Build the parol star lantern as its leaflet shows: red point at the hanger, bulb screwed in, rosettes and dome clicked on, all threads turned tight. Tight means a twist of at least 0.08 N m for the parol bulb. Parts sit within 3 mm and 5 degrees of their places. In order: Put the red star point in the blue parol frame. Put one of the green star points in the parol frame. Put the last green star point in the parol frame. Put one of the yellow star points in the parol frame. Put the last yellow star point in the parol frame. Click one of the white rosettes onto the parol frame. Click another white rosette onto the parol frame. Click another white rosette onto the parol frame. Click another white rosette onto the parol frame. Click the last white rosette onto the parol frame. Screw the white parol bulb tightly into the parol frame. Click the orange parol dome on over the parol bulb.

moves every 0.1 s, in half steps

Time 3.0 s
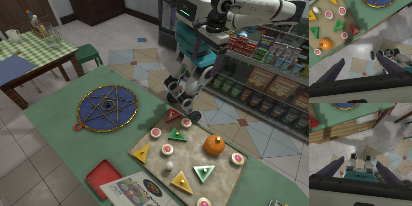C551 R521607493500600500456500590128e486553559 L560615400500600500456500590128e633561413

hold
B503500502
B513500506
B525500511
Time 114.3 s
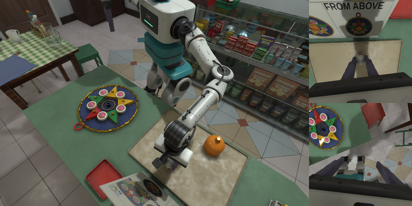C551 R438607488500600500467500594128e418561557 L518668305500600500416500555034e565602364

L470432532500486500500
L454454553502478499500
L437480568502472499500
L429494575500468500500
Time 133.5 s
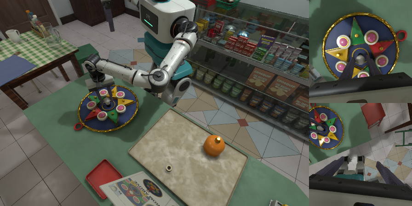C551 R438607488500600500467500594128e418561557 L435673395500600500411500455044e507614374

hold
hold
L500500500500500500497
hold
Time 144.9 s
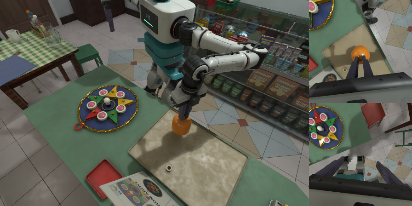C551 R438607488500600500467500594128e418561557 L532644349501600500590500544016e598590382

L402496546
L402494546
L405494547
L402496546
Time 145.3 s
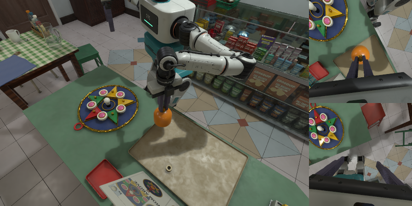C551 R438607488500600500467500594128e418561557 L510643359501600500590499544016e582593370

L402496546
L402496546
L402494546e401506472
L402494546e398500480
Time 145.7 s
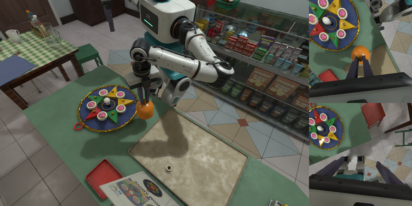C551 R438607488500600500467500594128e418561557 L488642370501600500590499544016e559596362

L402496546e398502489
L402496546e396502497
L402494546e400496504
Re500500500 L402494546e403482514
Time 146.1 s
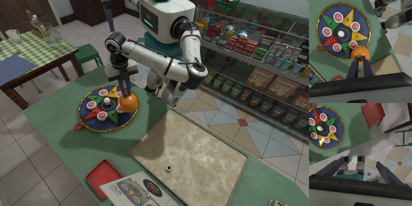C551 R438607488500600500467500594128e418561557 L466641380501600500590499544016e535595362

L404496545e404482520
L404496545e408484527
L406498544e407492535
L411498542e418496538
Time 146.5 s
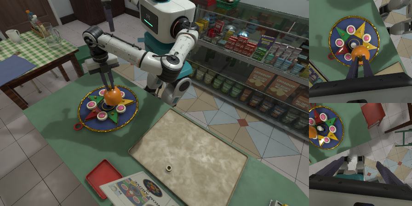C551 R438607488500600500467500594128e418561557 L445640390501600500590499544016e513592368

L435508531e441500530
L461518517e471504518
L483514507
hold
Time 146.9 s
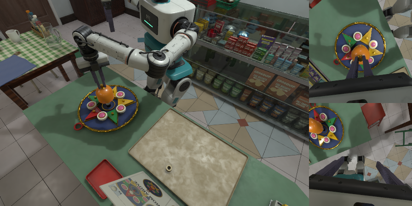C551 R438607488500600500467500594128e418562557 L435643395501600500590499544016e504592373

hold
hold
L502522499
L502542499
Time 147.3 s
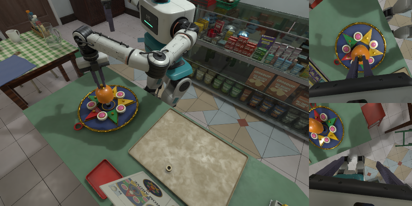C551 R438607488500600500467500594128e418562557 L435644395500600500590500544016e505593372

L500556500
L500558500
L500550500
L500536500
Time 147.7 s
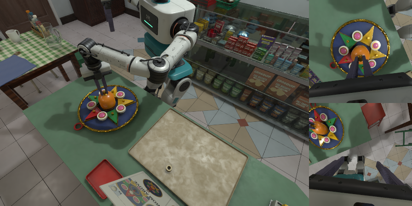C551 R438607488500600500467500594128e418562557 L435656395500600500590500544016e506599372

L500524500
L500518500
L500516500
L500518500
